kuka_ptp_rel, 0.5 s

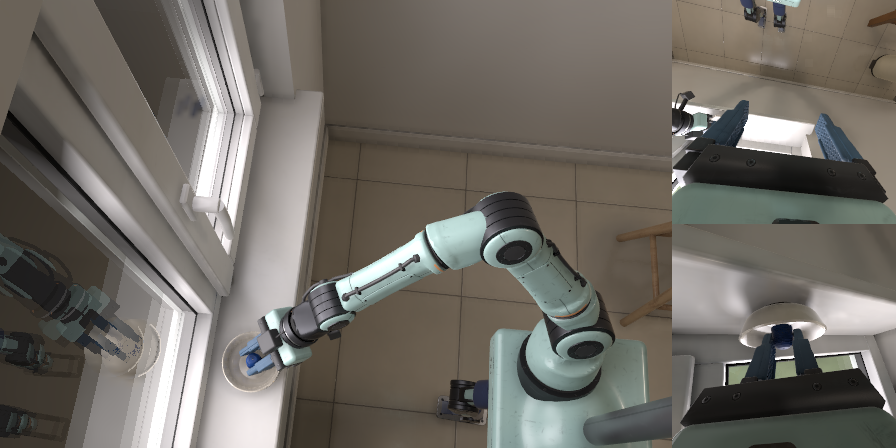R joints -8 26 6 99 -21 13 -8, 551 -51 1024, 61 35 -71, -50 87 0, 27. L joints -22 5 7 70 -22 109 21, 312 173 1269, 0 0 -100, 0 100 0, 94. Torso joints 336. Camera 380 107 2220, 4 -34 -94, -99 -11 0

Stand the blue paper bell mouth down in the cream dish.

R: PTP_REL {A1 0.22, A2 0.65, A3 -0.31, A4 0.53, A5 -0.19, A6 -1.24, A7 -0.04}
R: GRIP(25.8)
L: PTP_REL {A1 0.01, A2 0.08, A3 -0.01, A4 -0.08, A5 -0.01, A6 0.01, A7 -0.02}
